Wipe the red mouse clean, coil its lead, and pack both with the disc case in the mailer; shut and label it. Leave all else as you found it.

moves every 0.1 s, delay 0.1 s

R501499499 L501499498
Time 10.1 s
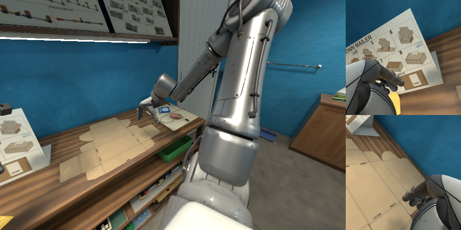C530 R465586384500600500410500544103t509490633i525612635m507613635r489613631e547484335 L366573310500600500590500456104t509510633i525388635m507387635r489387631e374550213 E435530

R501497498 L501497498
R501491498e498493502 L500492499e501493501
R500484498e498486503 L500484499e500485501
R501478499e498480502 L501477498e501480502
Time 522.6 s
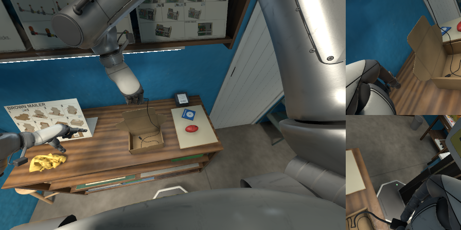C552 R459582333477594524561534429002t518538622i519564623m507549567r489547560e528487322 L378633314507599512450514415073t509510633i516388634m506453580r489457571e345537219 E490552

R478520491498529507500e498525516
R485525491497530507500
R490530491497531507500
R494527493498526505500
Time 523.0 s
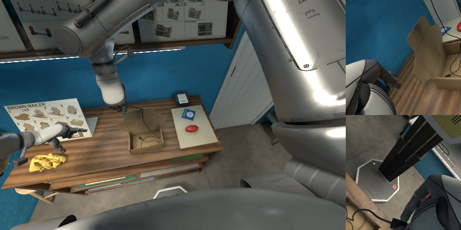C552 R448590330480593531524535410002t518538622i519564623m507549567r489547560e525495327 L378633314507599512450514415073t509510633i516388634m506453580r489457571e345537218 E490552

R499515495499514503500
hold
Rt503510496i502491496
Rt502507498i501494498
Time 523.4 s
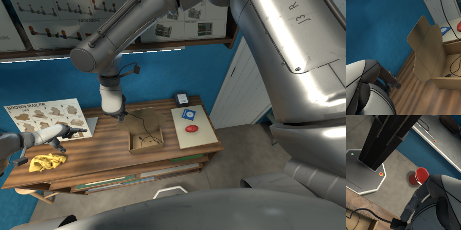C552 R446597328484593534500534406002t518538622i519564623m507549567r489547560e525496327 L378633314507599512450514415073t509510633i516388634m506453580r489457571e345537218 E490552

Rt502505498i501496498
Rt502505498m500500501
Rt502505498
Rt502505498
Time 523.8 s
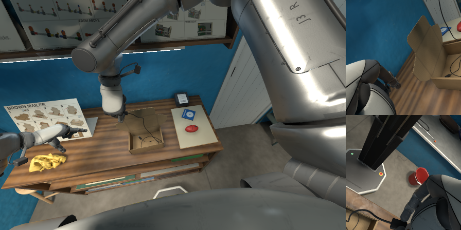C552 R446597328483593533500534406002t518538622i519564623m507549568r489547560e525496327 L378633314507599512450514415073t509510633i516388634m506453580r489457571e345537218 E490552

hold
hold
R501499499
hold
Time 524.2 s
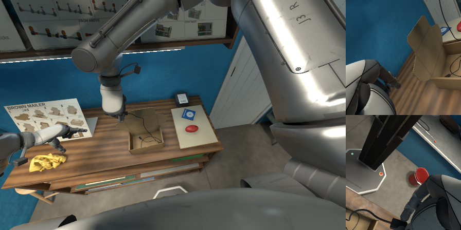C552 R446597328483593533500534406002t518538622i519564623m507549568r489547560e525496327 L378633314507599512450514415073t509510633i516388634m506453580r489457571e345537218 E490552

hold
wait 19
Re503510507
Re511523517
R502500499e515534523
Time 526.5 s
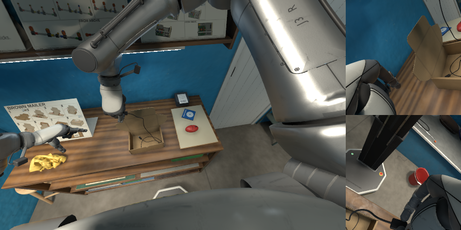C552 R446597328483593534500534406002t518538622i519564623m507549568r489547560e526498329 L378633314507599512450514415073t509510633i516388634m506453580r489457571e345537219 E490552

Re515540523
Re514543521
Rt502506498i500495499e512546519
Rt502507497i500493498e509547516
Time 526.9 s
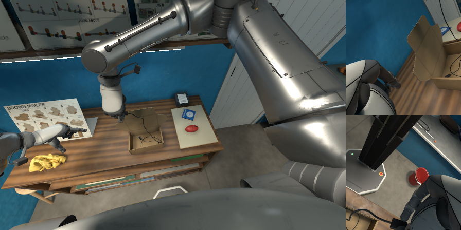C552 R446597328483593533500534406002t518538622i519564623m507549568r489547560e533513337 L378633314507599512450514415073t509510633i516388634m506453580r489457571e345537218 E490552

R499504495501504501500t502508497i501492497e504541511
R497512490500510501500t503510496i502491496m500500499
R495519487500515502500t503511496i502490495
R493522485501517502500t502510497i501491496
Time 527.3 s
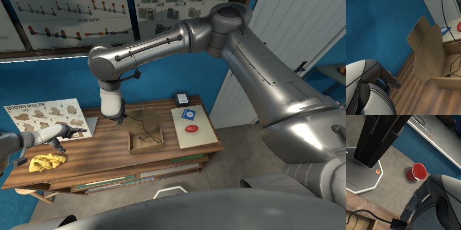C552 R445601326486593535491534406002t518538622i519564624m507549568r489547560e536528342 L378633314507599512450514415073t509510633i516388634m506453580r489457571e345537218 E490552

R493524486500518502500t503511496i502490495
R492525487499519503500i502489495
R491525491499520503500
R489525496498521504500
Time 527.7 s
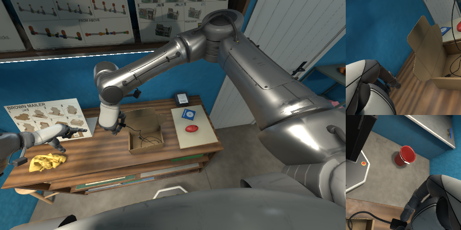C552 R441611321494592538465533413002t518538622i519564624m507549567r489547560e533532342 L378633314507599512450514415073t509510633i516388634m506453580r489457571e345537219 E490552

R488526499498522504500
R488526500498522504500
R489525501499522504500e494519500
R491524504499522504500e496520500
